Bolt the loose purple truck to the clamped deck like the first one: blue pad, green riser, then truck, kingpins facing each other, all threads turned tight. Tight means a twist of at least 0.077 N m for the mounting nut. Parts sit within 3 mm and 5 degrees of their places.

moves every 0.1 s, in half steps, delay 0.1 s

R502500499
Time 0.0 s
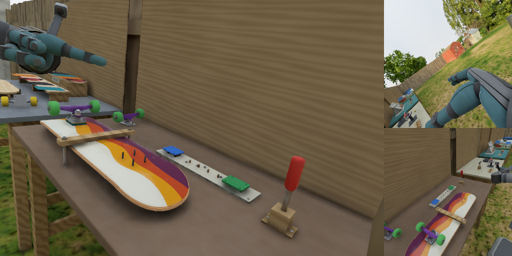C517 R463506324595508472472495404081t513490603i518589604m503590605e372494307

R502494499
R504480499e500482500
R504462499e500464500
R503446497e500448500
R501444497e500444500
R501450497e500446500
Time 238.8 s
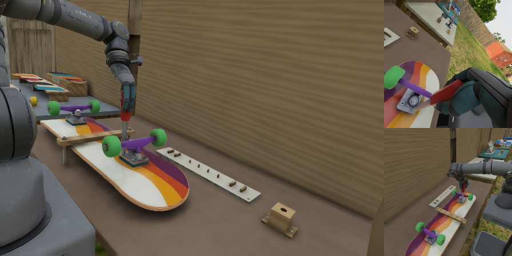C517 R457538406500600500552500415022t512522604i518557605m503555605e403486359

Rt502515496i500489497
Rt502514497
Rt501508498i500494498m500498499
R504498499t500501500i499500500m499500500
R504498499500494500500t500499500i499501500m500501500
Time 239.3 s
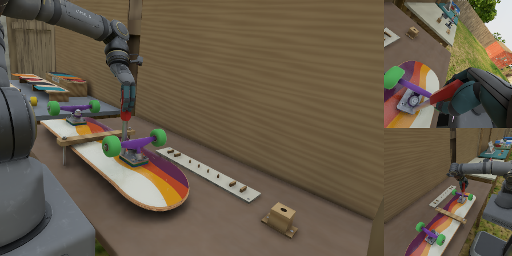C517 R457538406500600500552500415022t512522604i519558605m503556605e403486359

R502500499500480500500t500499500i499501500m500502500e500486483
R502502499500452500500t500498500i500502500m500502500
R500504500500412500500t500498500i500503500m500503500
R501504497500380500500t500493500i500507500m500507500
R499504498500362500500i500505500
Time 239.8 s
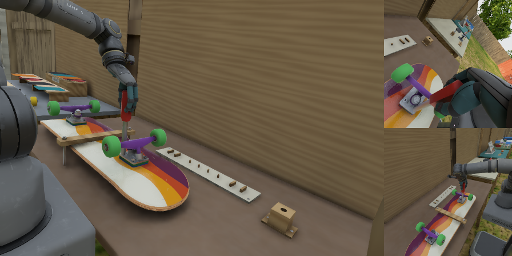C517 R458538406500600500577500436029t512519605i518561606m503559605e402482353

R501502497500356500500t501496500e536446360
R504500499498352501500
R503498501500350500500
R503496503500350500500
R503498503502356499500
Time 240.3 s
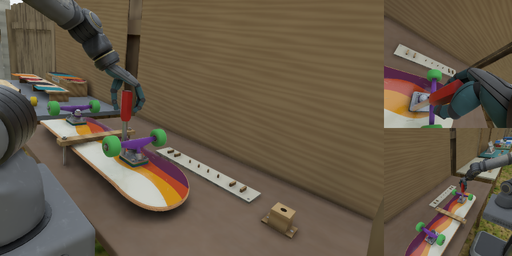C517 R458538406499600499593501537038t513514605i518565606m503565605e408472324

R505498502502362499500
R505498502502370499500
R503494503502374499500
R503494503502374499500
R503496501502368499500
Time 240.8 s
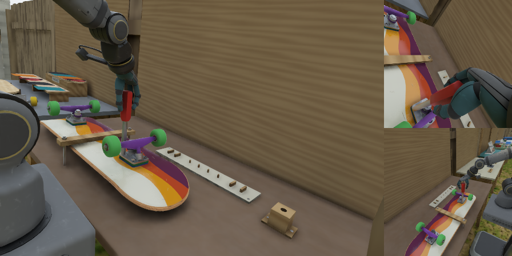C517 R457538406499600499520501598038t513514605i518565606m503565605e425469311

R504498501502360499500
R504500499502354499500
R504500499504368501500
R504500499504412501500
hold
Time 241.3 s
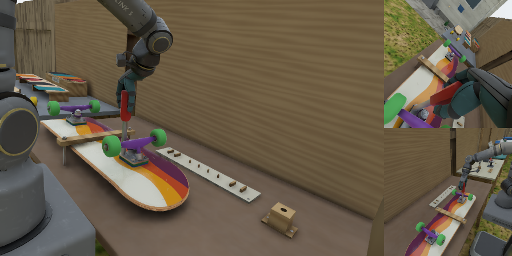C517 R458538406500600499429500571038t513514605i518565606m503565605e437467326

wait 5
R500500500
hold
hold
hold
R503500501500498500500t500503500i500497500m500498500
Rt500506500i500494500m500495500
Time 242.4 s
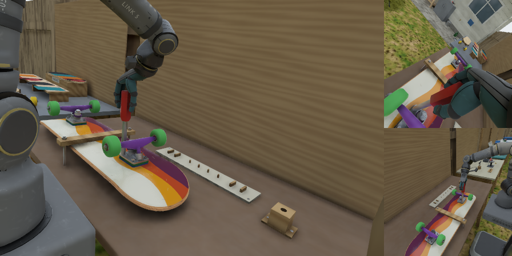C517 R457538406500600500422500563038t513514605i518565606m503565605e437468330

R503502501498496501500t500506500m500495500
Rt500505500i500493500m500495500
R502500499500496500500t500505500m500495500
R503500501500504500500t500504499i500496499m500498499
R503500501500544500500t501511497i500493498m500497499
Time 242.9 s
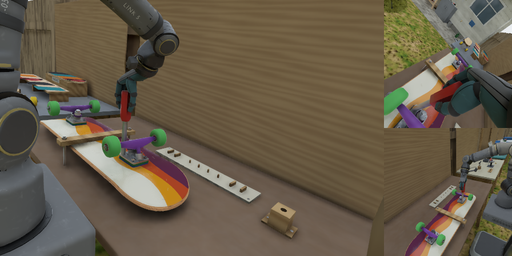C517 R458538406500600500421500561025t513520605i518558606m503558606e438468332

R501500504500590500500t501517495i500490497m501496498
R501498502500622500500t501516495
R500498500500632500500t502516496i499489497m500494498
R502498499502628499500
R503500501502622499500t503515496
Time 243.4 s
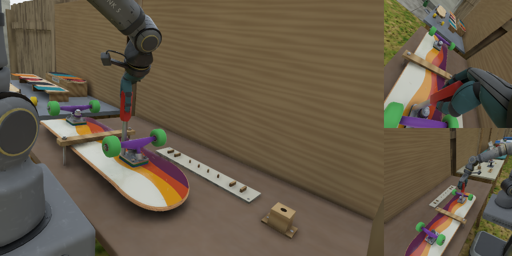C517 R458538406500600499469501595022t512522604i518557605m504558605e435467317

R504500501502618499500
R504500501503616501500
R503500501502618499500e410510527
R501498502502624499500
R501496502500632500500
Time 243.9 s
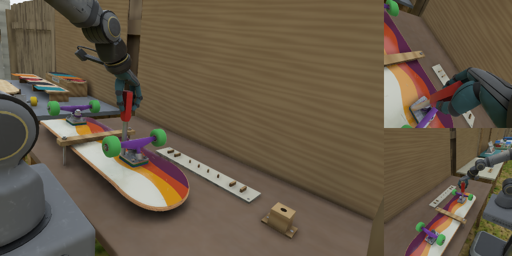C517 R458538406499600499553501585022t513522604i518557605m503557605e420469312

R501496502502636499500
R503496501502626499500e508496584
R503496503501612497500
R503502501502592499500e540496573
R502506499502578499500
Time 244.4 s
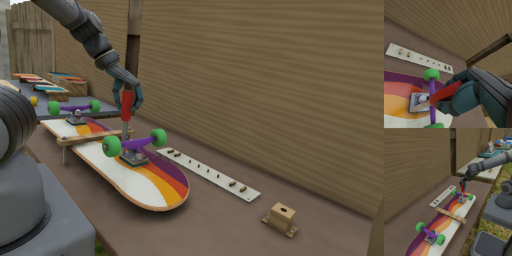C517 R458538406500600499600500508022t513522604i518557605m503557605e415469328

R501504496502584499500
R499502496500600500500
R500500500500620500500
R501500502499624503500e465566620
R503500501499592503500
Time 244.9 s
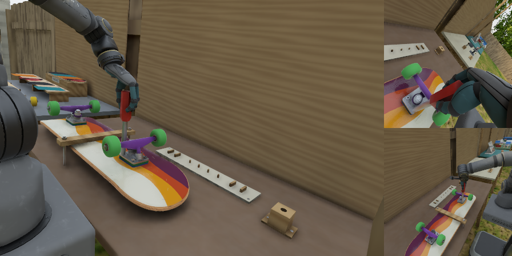C517 R457538406501600501581500442022t513522604i518557605m503557605e409476346

hold
hold
hold
hold
hold
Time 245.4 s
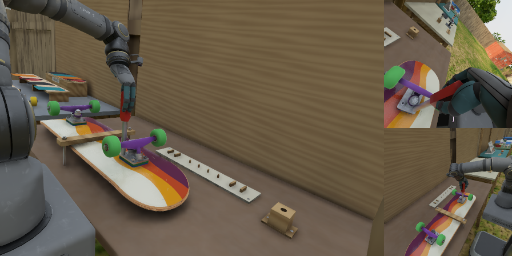C517 R457538406500600500552500415022t513522604i518557605m503557605e408482357

hold
hold
hold
Rt503514496m501496499
Rt501506499i500495499m500498500
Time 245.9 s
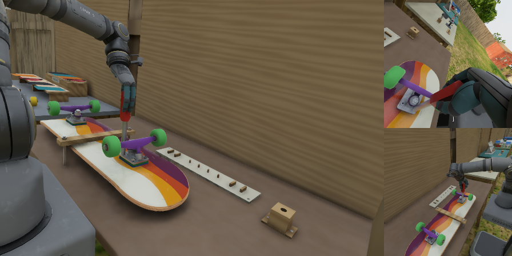C517 R457538406500600500552500415022t513522604i518557605m503557605e408482357

Rt499500500i500501500m500501500
R502500499500490500500t500499500i500501500
R503504501500452500500t500499500i500502500m500502500
R501506502502410499500t500498500i500502500m500502500e510454420
R500506500502384499500t500496500i500504500m500504500
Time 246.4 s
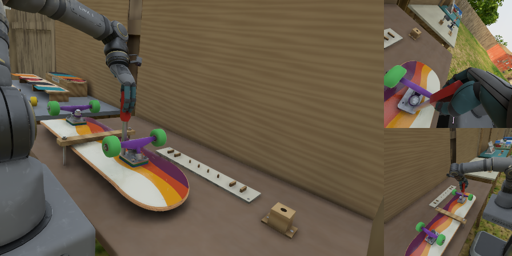C517 R458539406500600500559500419026t513520605i518559606m503558605e408481355

R501504497502378499500t500493500i500505500m500506500
R501500497500388500500t500495500e572450390
R502496499498402501500i499502500m501503500e536474409
R503490501497410499500
R503490501500396500500
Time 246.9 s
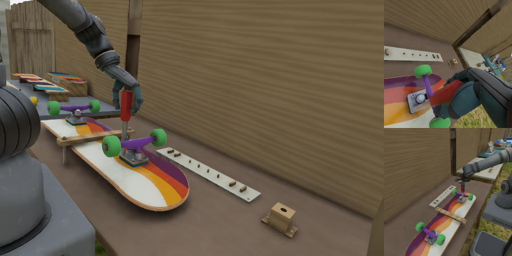C517 R458539406500600501599501488038t512514605i518564606m503565605e417469332

R503492501500378500500
R504498499500366500500
R504502501502364499500
R504502501502372499500
R505500502502378499500
